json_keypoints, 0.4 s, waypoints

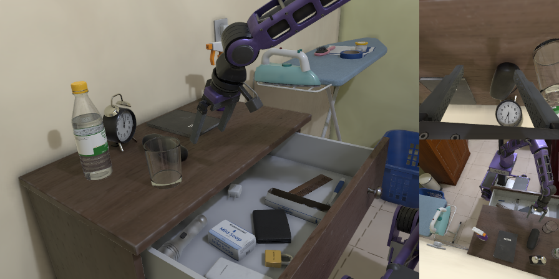R 402 -542 946, -3 -46 -89, 100 -5 -1, 80. Camera 929 12 1271, -63 -66 -41, -70 71 -6
{"arm": {"points": [405.7, -486.0, 1051.9, 352.1, -539.3, 946.1, 452.0, -543.8, 945.1]}}

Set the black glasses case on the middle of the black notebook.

{"arm": {"points": [449.6, -584.6, 1028.3, 394.4, -650.1, 930.5, 494.1, -656.9, 929.9]}}
